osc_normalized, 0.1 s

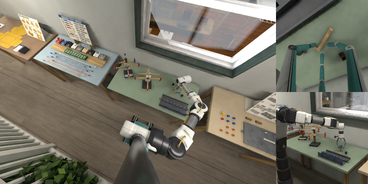R 693 -263 34, 0 -1 -100, 87 50 0, 44, tips 0 -28 200, 25 14 200, -25 14 199. Base. Camera 39 15 1180, 35 15 -92, 39 -92 -1

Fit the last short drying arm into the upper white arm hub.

[0.001, 0.001, -0.025, 0.007, -0.011, -0.015, 0.49, 0.000, 0.000, 0.000, 0.000, 0.000, 0.000, 0.000, 0.000, 0.000, 0.000, 0.000, 0.000]
